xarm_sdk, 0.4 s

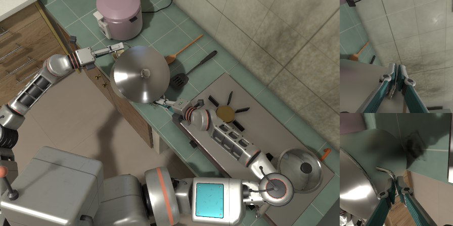R 521 -367 143, 65 51 -56, -51 -25 -82, 7. L 758 -248 281, 20 -97 -12, -42 -20 89, 8. Camera 111 -254 1195, 31 -12 -94, -26 -96 4
right.set_servo_cartesian([521.1, -366.9, 143.0, -124.4, 5.5, -56.0])
right.set_gripper_position(42)
left.set_servo_cartesian([757.8, -247.8, 280.6, 97.8, -26.3, 8.3])
left.set_gripper_position(45)

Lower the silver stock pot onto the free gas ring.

right.set_servo_cartesian([497.7, -377.5, 220.8, -122.3, 5.3, -55.9])
right.set_gripper_position(0)
left.set_servo_cartesian([756.4, -247.3, 282.1, 93.1, -11.3, 9.8])
left.set_gripper_position(0)
